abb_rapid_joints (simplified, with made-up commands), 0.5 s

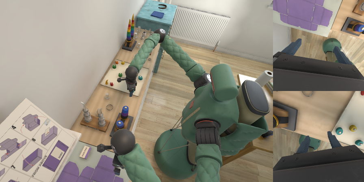R joints 111 34 -98 116 -73 85 50, 639 -25 152, 0 0 -100, 50 -86 0, 60. L joints 143 79 -109 113 113 -116 38, 544 524 349, 0 0 -100, 0 -100 0, 110. Torso joints 458. Base. Camera 502 732 1102, 7 -63 -77, -97 -23 10
T_ROB_R: MoveAbsJ [111.1,33.9,-98.4,116.0,-73.2,85.4,50.1], v10, fine, tool0;
T_ROB_R: g_MoveTo 59.7;
T_ROB_L: MoveAbsJ [142.5,78.7,-108.8,113.1,112.9,-115.7,37.9], v10, fine, tool0;
T_ROB_L: g_MoveTo 110.0;
Set_torso [458.1];
Set_base [0.0,0.0,0.0];

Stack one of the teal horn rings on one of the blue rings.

T_ROB_R: MoveAbsJ [113.7,40.1,-105.5,119.2,-74.6,81.3,98.0], v150, fine, tool0;
T_ROB_L: MoveAbsJ [142.5,78.7,-108.8,113.0,112.8,-115.7,37.9], v10, fine, tool0;
